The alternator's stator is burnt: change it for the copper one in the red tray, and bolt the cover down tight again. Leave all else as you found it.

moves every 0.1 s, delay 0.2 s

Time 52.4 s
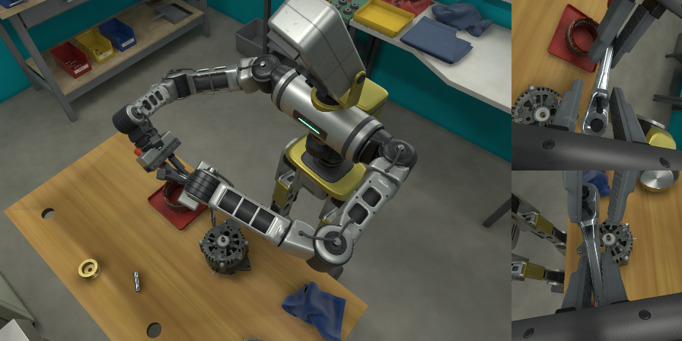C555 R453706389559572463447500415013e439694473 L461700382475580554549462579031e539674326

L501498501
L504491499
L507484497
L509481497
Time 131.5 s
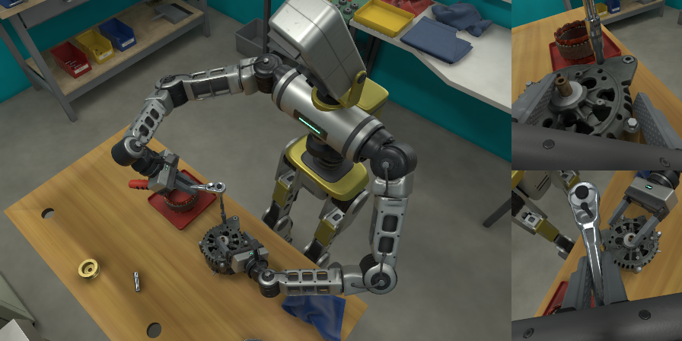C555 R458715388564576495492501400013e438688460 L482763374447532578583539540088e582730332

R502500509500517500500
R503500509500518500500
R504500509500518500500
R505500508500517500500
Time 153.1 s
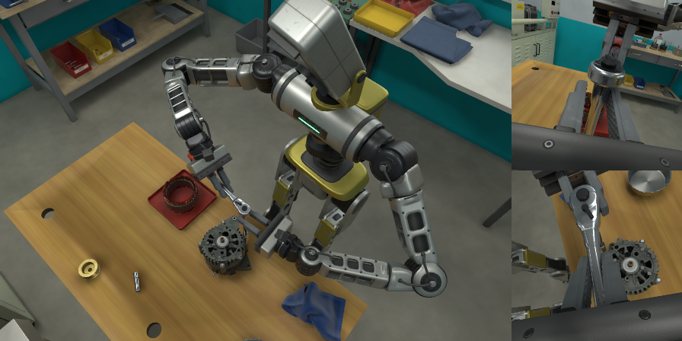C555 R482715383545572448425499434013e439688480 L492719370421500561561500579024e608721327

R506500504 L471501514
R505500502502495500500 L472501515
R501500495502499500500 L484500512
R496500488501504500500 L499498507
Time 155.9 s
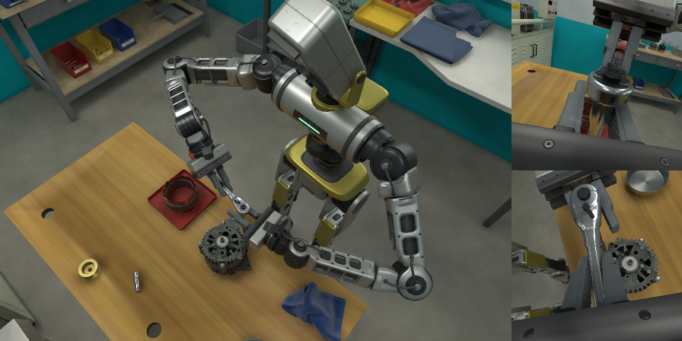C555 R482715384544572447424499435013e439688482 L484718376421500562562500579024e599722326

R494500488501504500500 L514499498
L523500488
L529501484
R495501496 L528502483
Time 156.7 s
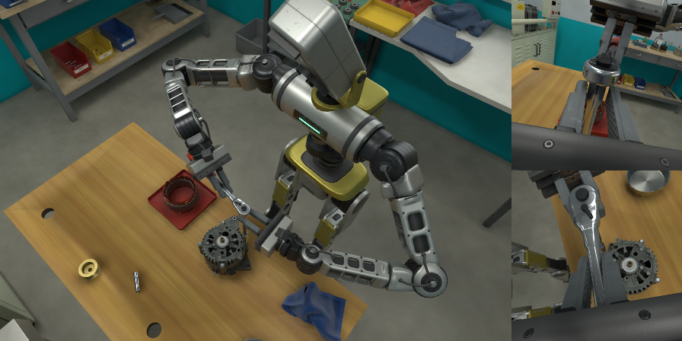C555 R482715383545573448425499434013e439688479 L492718370420500561561500580023e608721327

R506500504 L471500514
R506500503 L472501514
R504499499502496500500 L482500510
R501499496502499500500 L494500504
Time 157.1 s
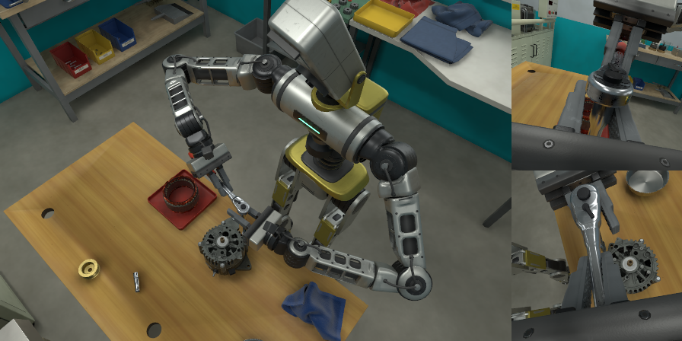C555 R482715384544572447424499435013e439687482 L484718376421500562562500579024e599723326

R500500496 L500499500
hold
hold
hold
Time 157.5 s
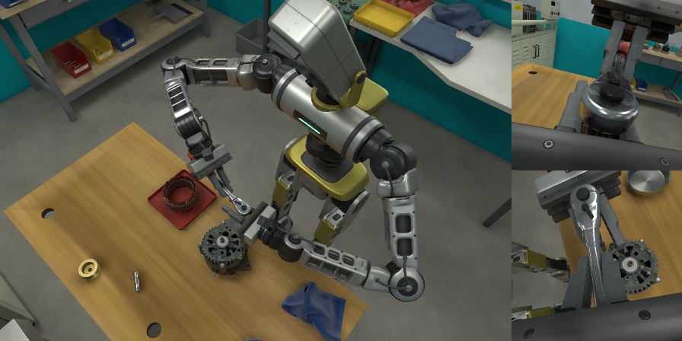C555 R482714383545573448424500435013e439687480 L481718378420500560560500580023e594722325

R497501495500503500500 L502500502
R495501491500505500500 L506499503
R494501491499503500500 L514500496
R493501492499502500500 L524500488
R493501493498502500500 L529502484
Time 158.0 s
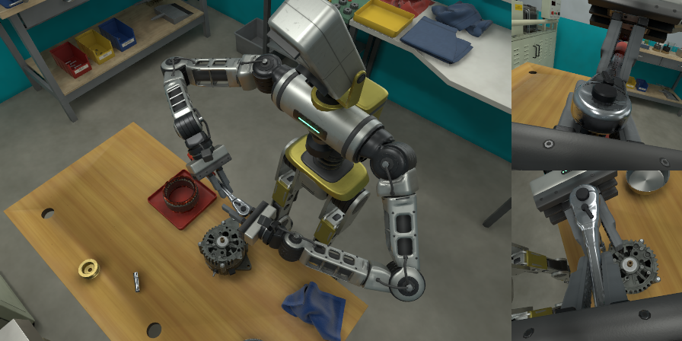C555 R482714382545573448424501435013e439687479 L482717378420500560560500580024e595722325

R494501494498501501500 L528502484
R499501502499497500500 L515500486
R503501508499493500500 L500498491
R505501508499492500500 L485499501
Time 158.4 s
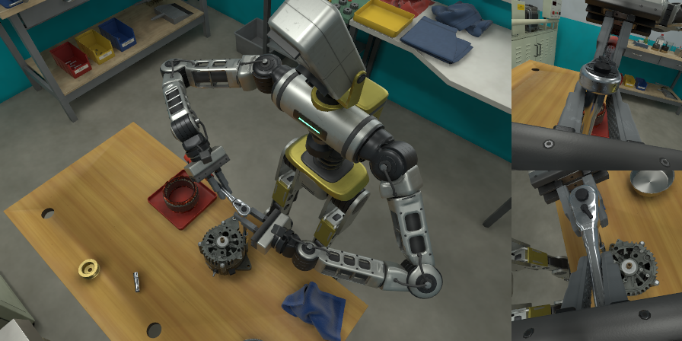C555 R482714381547573451427501431013e438688477 L491718371420500560560500580024e606721327

R505500505501492500500 L476499511
R505500503501491500500 L471500514
R504500501 L472501514
R499500494501497500500 L484500512
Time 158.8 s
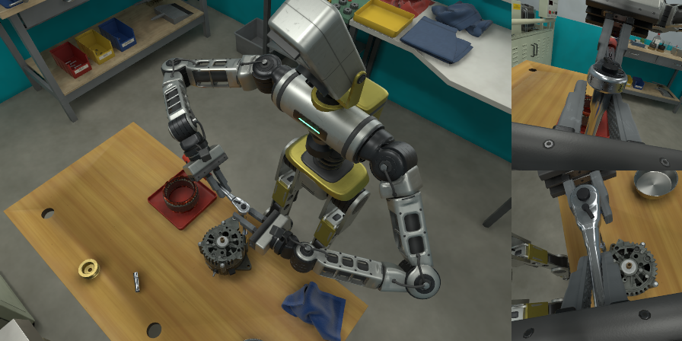C555 R481714383549572451430499429013e439688479 L489717372421500562562500579024e602722327

R494500487501501500500 L499499507
R493500487 L515499498
R494500490499501501500 L524500489
R494500493499502501500 L529501485
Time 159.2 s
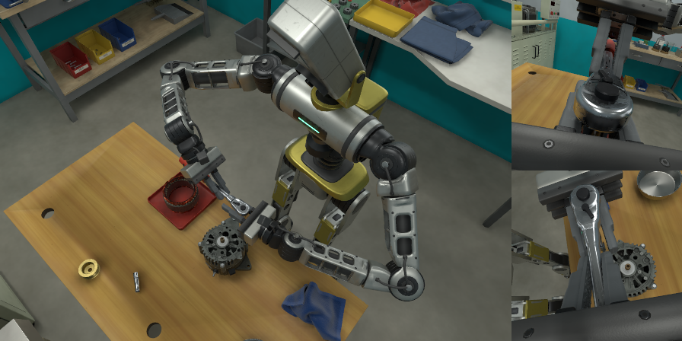C555 R480714381552572454433501426013e438689475 L482717378420500560560500580024e595722325

R494501494499501500500 L528502484e532493504
R499501501499497500500 L516500486
R504501508499493500500 L500498491
R506501508499492500500 L485499501
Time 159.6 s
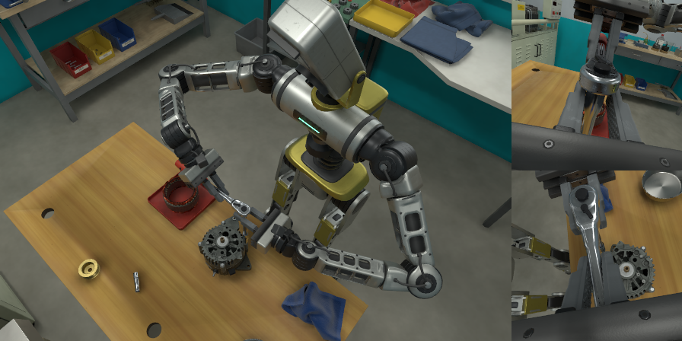C555 R480714379554573458437501422013e438689472 L491717371420500560560500580024e606721327

R505501505501492500500 L476500511
R506500502501491500500 L471501515
R505500500 L472501514
R499500494501496500500 L484499512
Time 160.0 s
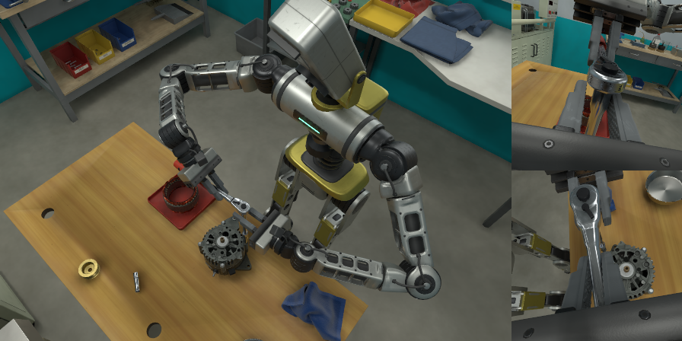C555 R479714381555572458441499419013e438690473 L488717373421500562562500579024e602721326

R494500488501501500500 L500498508
R493500488 L515499498
R494500491499501501500 L524501489
R493501493499502501500 L529502484
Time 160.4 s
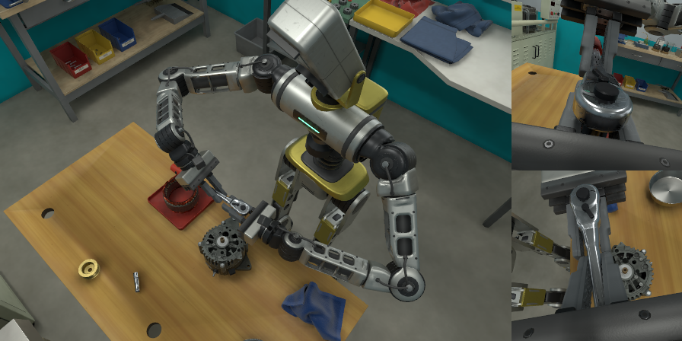C555 R479714379557572461444500417013e438690469 L481717378420500560560500580023e595722325

R495501494499501501500 L528502485
R500501501499497501500 L515501488
R506501508499493501500 L500499492
R506501508499492500500 L485499501
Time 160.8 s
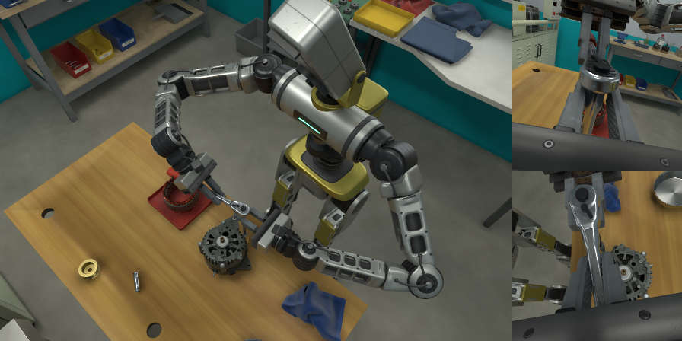C555 R478714377560573466449501414013e438690466 L491717371420500560560500580024e607721327

R505501504501492500500 L476500511
R506500502501492500500 L470501514
R505500501501492500500 L472501513
R502500498501494500500 L484501508
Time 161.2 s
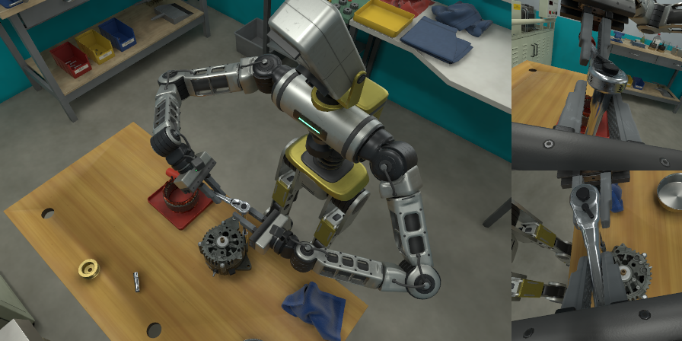C555 R478714378560572467453499412013e438690467 L488717373421500562562500579024e602722326

R500500495501496500500 L495500503
R499500496
hold
R500500499500500500500 L500499501
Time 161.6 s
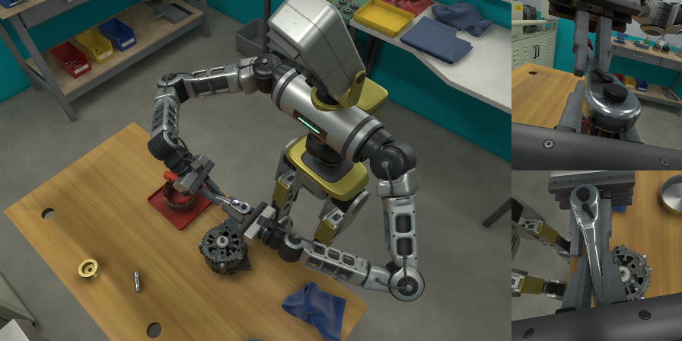C555 R478714377562573470457500410013e438690463 L481717378420500560560500580023e594722325

hold
R500499500 L501499500
R500494501500501500500e499495503 L500494500
R499489503500503500500e498490507 L498489502
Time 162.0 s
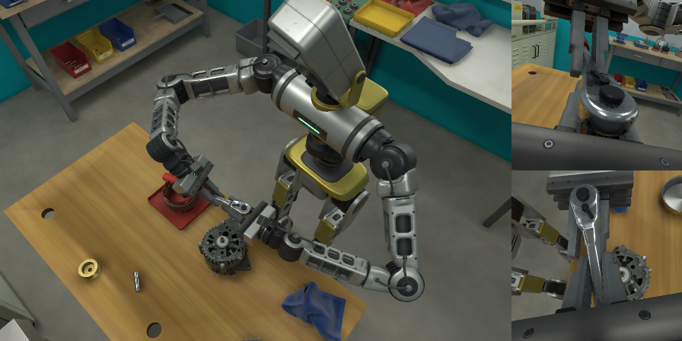C555 R478714377562573471458500409013e438690462 L481717378420500560560500580023e594722325

R495489510500507500500e499494517 L494491507
R492494517500512500500e501498530 L490496511
R490498523500515500500e503496540 L489499512
R489498525500516500500e505492544 L491500511
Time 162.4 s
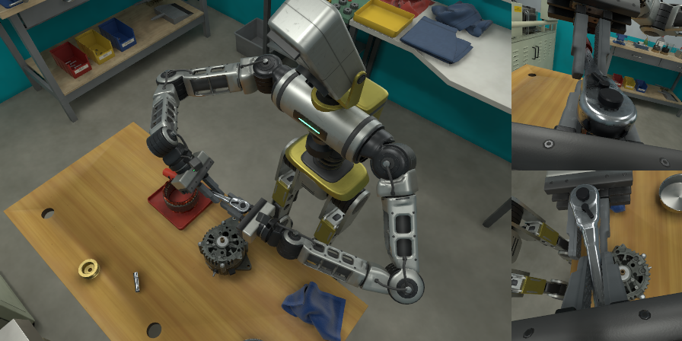C555 R477712378561573469455500411013e437688466 L481714379420500560560500580023e592720323

R488498526500517500500 L492500510
R488498526500517500500 L491500510
R488499526500517500500 L491500511
R489499525500516499500 L491501510
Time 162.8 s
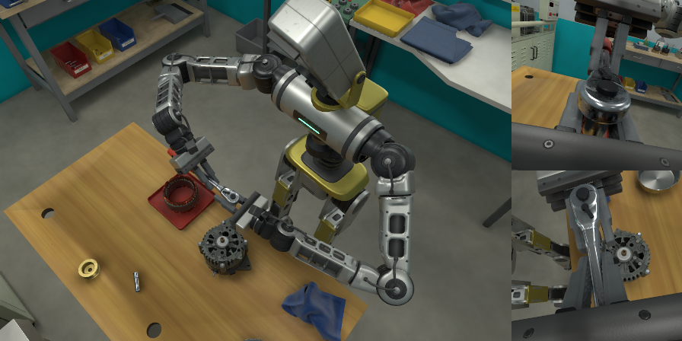C555 R472711389550573454433500426013e440686485 L476713384420500560560500580023e585718321

R491499520500513499500 L494501507
R493500515501510500500 L498501504
R496504509 L503505499
R499507504500502500500 L507509495
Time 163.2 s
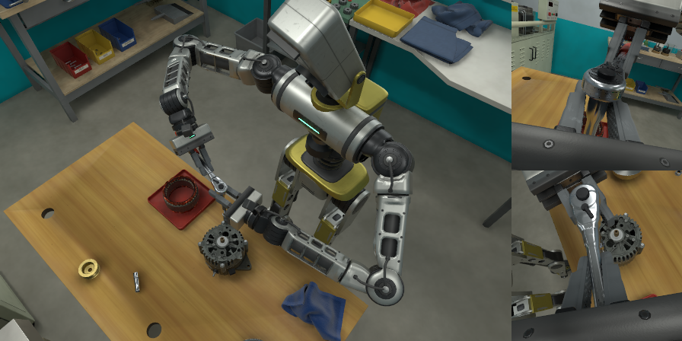C555 R468711398539573444418500442013e446682502 L472714388420500560560500580023e579716320

R500505501 L506507496
R500501500
hold
L500500500
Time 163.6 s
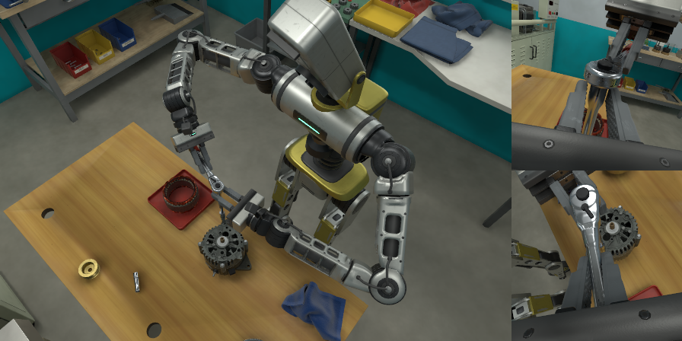C555 R466713402535573442414500449013e449681505 L474716387420500560560500580023e582719322

hold
hold
R501498501
R502498501
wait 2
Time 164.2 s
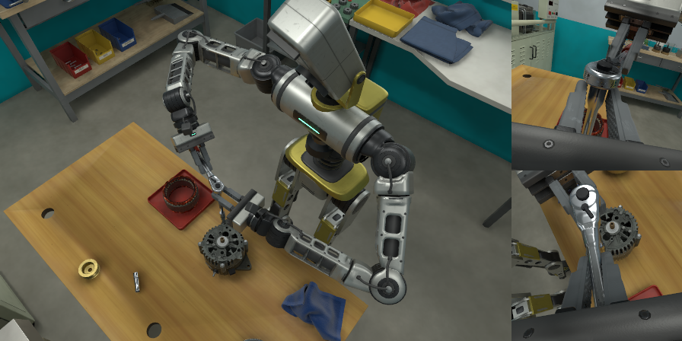C555 R466713402535574442414500449013e449681505 L474716387420500560560500580023e582719323

hold
R498500499499500500500 L499501499
R497501498498500501500 L498502498
R498501499 L499503498
R500501500 L500503500
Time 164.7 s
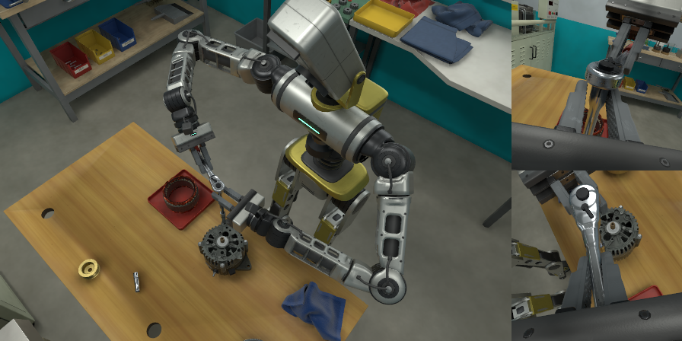C555 R466713402535573442414500449013e449681505 L474716387420500560560500580023e582720323

R501501501 L500502501
R501501502 L500502501
hold
R500500501
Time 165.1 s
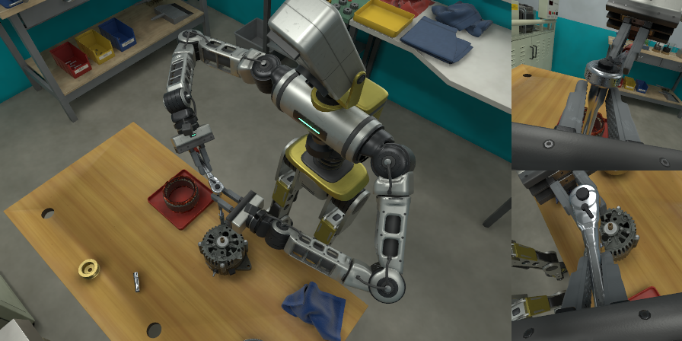C555 R466714401534573441414498449013e449681506 L473717387420500560560500580023e583721324

hold
hold
R501500502 L501500501
R502500503 L501500502
R503500504 L502500502
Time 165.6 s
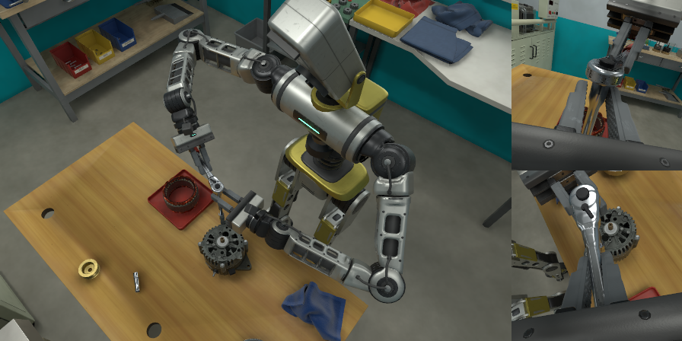C555 R466714401534572440414498449013e449681506 L473718387420500560560500580023e583722324

R502500503 L502500502
R499500501 L499500500
R497500498 L496500497
R496500497 L495500497
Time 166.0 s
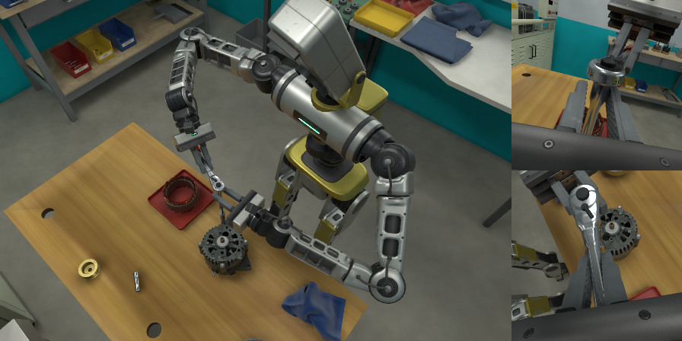C555 R467715403534572440414498449013e450680508 L474718388420500560560500580023e583721324

R496500497 L496500497
R500500499 L500500498
R504500500 L504500499
R505500500 L506500500
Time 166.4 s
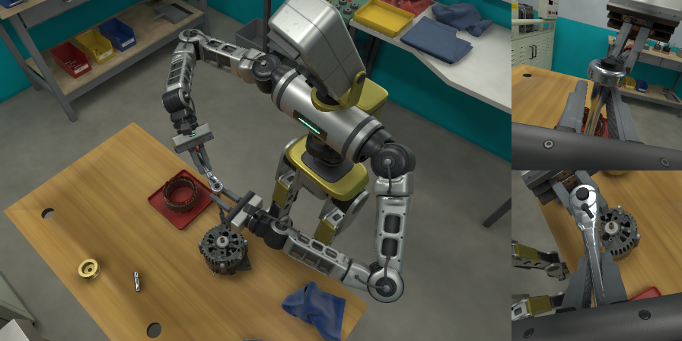C555 R466715402535572441414500449013e449681506 L472718387420500561561500580023e582722324

R505500500 L505500500
R501500500 L500500500
R498500501 L497500501
R497500501 L497500501
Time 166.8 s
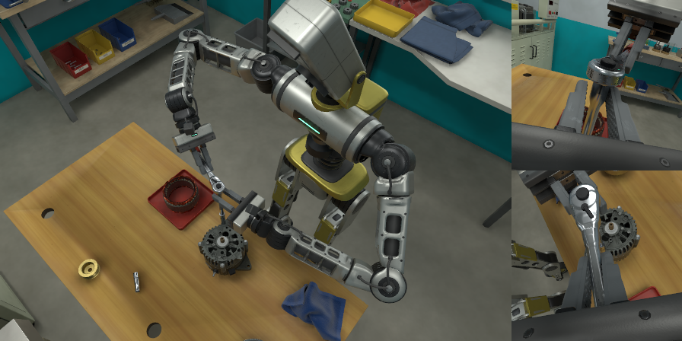C555 R467714402534573440414498449013e449681506 L474718387420500560560500580023e584722324

hold
hold
hold
R500500502 L500500501
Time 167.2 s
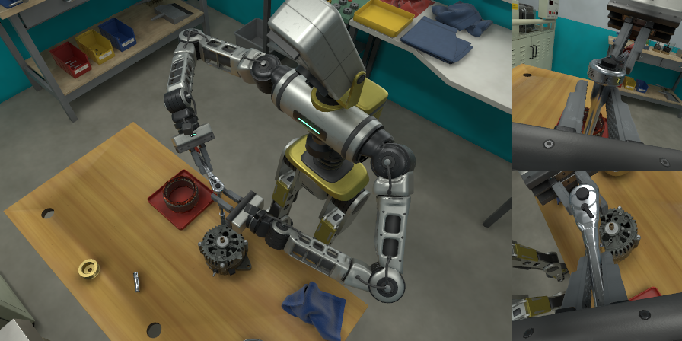C555 R466715402535572440414499449013e449681507 L473718387420500560560500580023e583722324

R500500503502500500500 L500500502
R499500504 L499499503
L499500503
R499500500 L499500500
R499500497 L500500496
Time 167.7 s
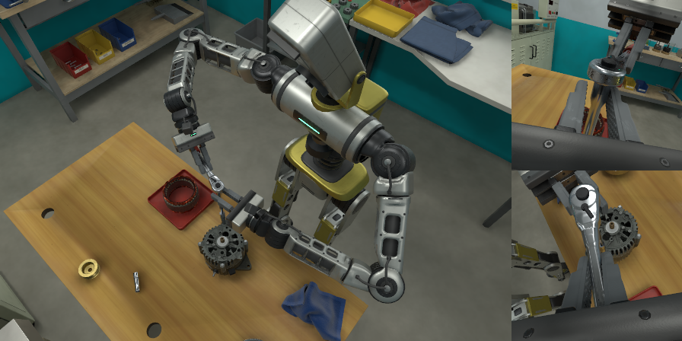C555 R466715402535572440414499449013e450681507 L473718388420500560560500580023e582721324

R499500495 L500500494
R499500495 L500500495
R501500499 L501500498
R503501502 L503500502
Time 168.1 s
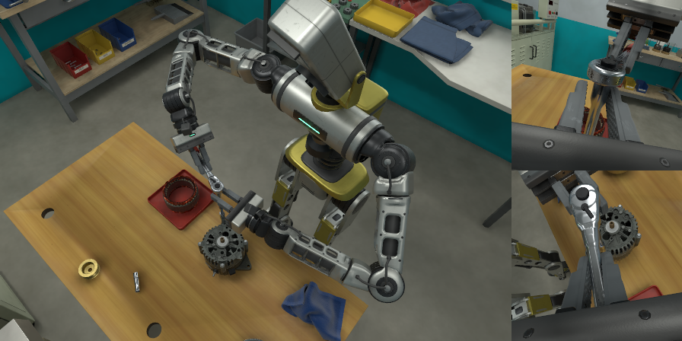C555 R466714402535573441414500449013e449681506 L473718387420500560560500580023e583722324

R504501504 L504500504
R504500504 L503500504
R501500501 L499500501
R498500499 L497500498
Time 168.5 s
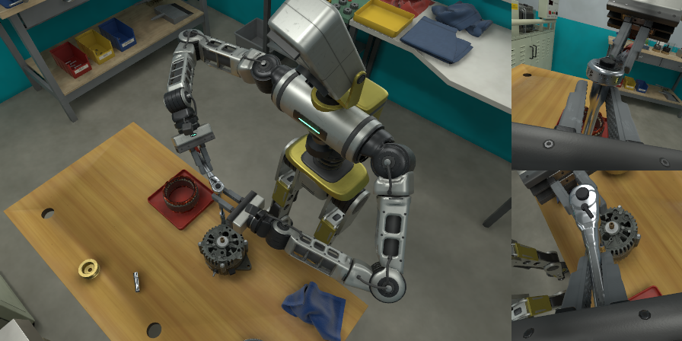C555 R467714402534573441414499449013e449681506 L474718387420500560560500580023e583722324

L497500498
R499500499
hold
hold
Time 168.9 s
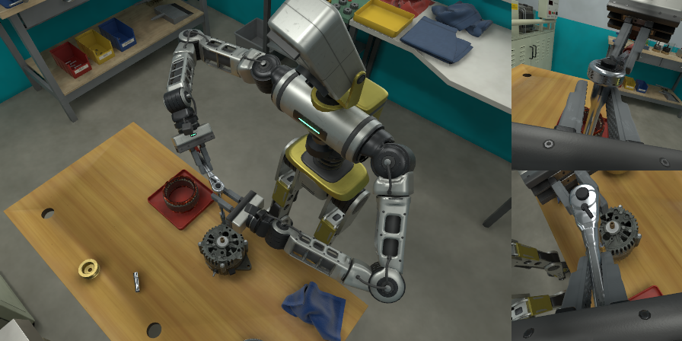C555 R466714402535573441414500449013e449681506 L473718387420500560560500580023e583722324

R499500500 L499500500
R498500500 L498500500
R497500500 L497500499
R497500500
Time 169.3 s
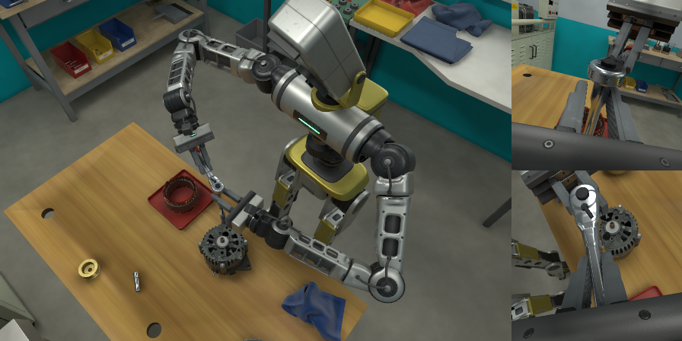C555 R466714402535573441414500449013e449681506 L473718387420500560560500580023e583722324

R500500499 L501500499
R504500499 L504500499
R506500500 L506500499
R505500500 L505500500
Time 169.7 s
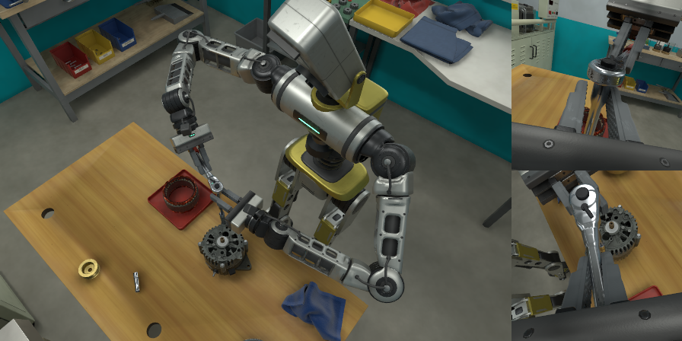C555 R466714402535573441414500449013e449681506 L473718387420500560560500580023e582722324

R501500501 L501500501
R498500503 L497500503
R496500504 L495500504
R496500504 L496500503
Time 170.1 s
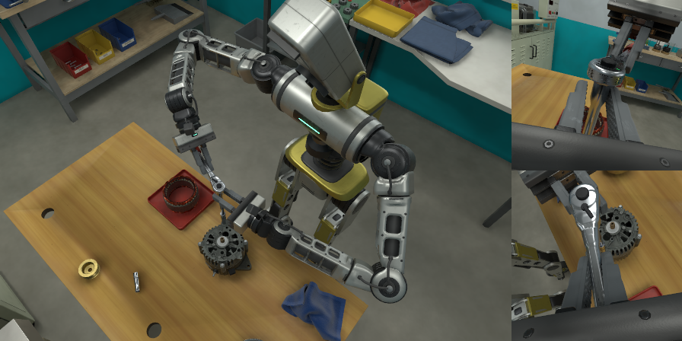C555 R467714402534573441414499449013e449681506 L474718387420500560560500580023e584722324

R499500500 L499500500
R502499497 L502500497
L503500497
R501499499
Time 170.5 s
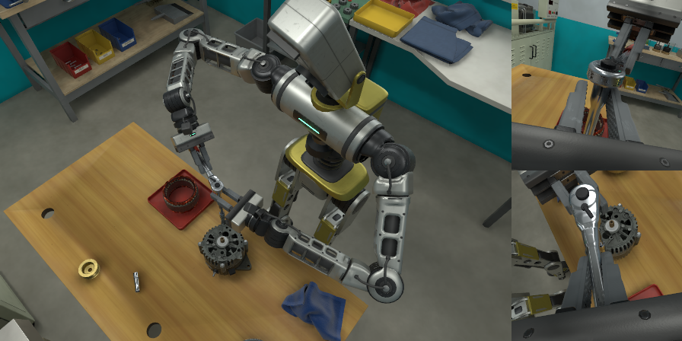C555 R466715402535573441414500449013e450681507 L473718388420500560560500580023e582721324

hold
hold
R500500500 L500500501
R499500501500499500500 L499501501
R496501499500493500500
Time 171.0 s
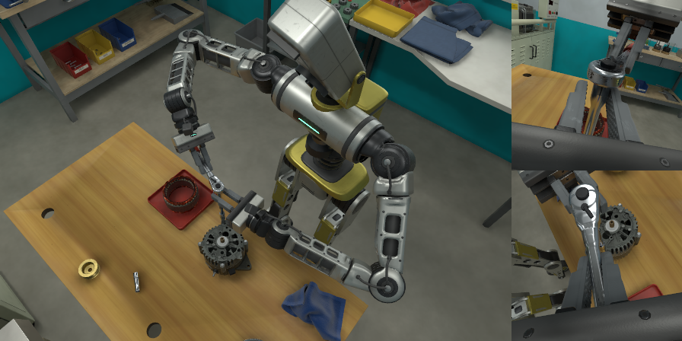C555 R466715402534574442414499449013e449681506 L473718387420500560560500580023e583722324

R493500496500486500500
R492500493500483500500 L500500500
R493500493500483500500
R494500493500483500500
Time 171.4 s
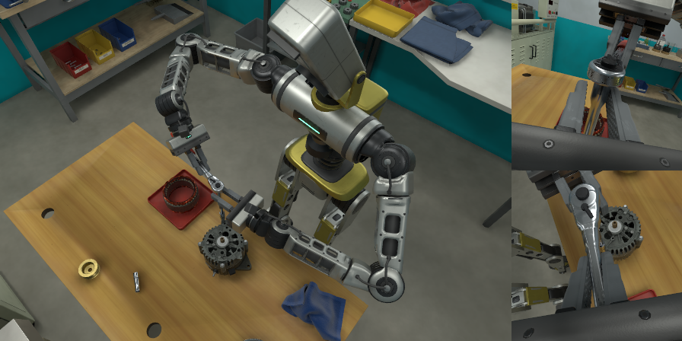C555 R464715401543573447422500437013e447683503 L473718388420500560560500580023e582722324

R494500492500483500500e489504474
R495500491500483500500
R495500491500484500500
R496500491500483500500
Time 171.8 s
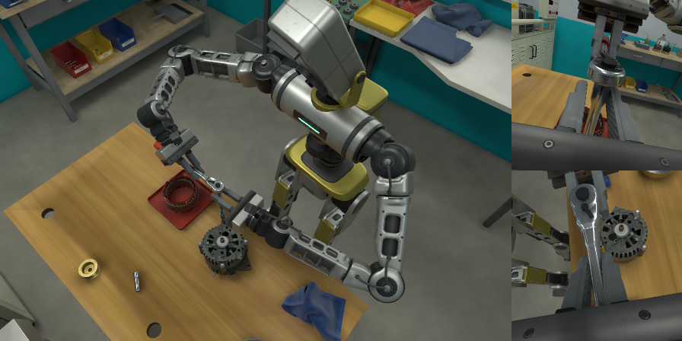C555 R461715398555573459441500419013e442686492 L473718388420500560560500580023e583722324

R496500491500483500500
R497500490500483500500
R498500490500483500500
R498500490500483500500
